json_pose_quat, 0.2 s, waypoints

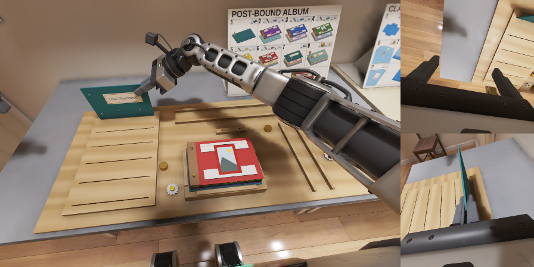R 561 124 134, 1 84 -54, 100 -1 0, 3. L 434 435 215, 0 0 -100, -1 -100 0, 110. Base. Head -7 52. Camera 115 -9 464, 61 -8 -79, -12 -99 0
{"right": {"position": [0.561, 0.124, 0.134], "rotation": [0.337, -0.624, -0.618, -0.341], "gripper": 0.003}, "left": {"position": [0.434, 0.435, 0.215], "rotation": [0.001, 1.000, -0.007, -0.002], "gripper": 0.110}, "base": [0.000, 0.000, 0.000], "head": [-0.123, 0.905]}

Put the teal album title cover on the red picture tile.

{"right": {"position": [0.561, 0.115, 0.174], "gripper": 0.000}}
